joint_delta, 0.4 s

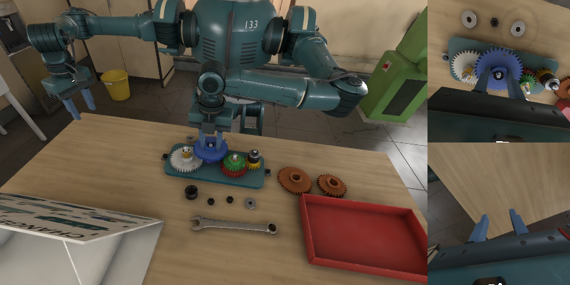R joints 85 85 -75 114 -87 99 -47, 366 -410 120, -1 0 -100, 97 -25 -1, 46. L joints 84 14 -84 102 -94 96 -94, 390 -11 75, -1 0 -100, 1 100 0, 35. Torso joints 356. Base. Camera 822 56 502, -71 -10 -69, -16 99 3

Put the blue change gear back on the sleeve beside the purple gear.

R500500500501500500500500 L493501494499491493499489 B500500500
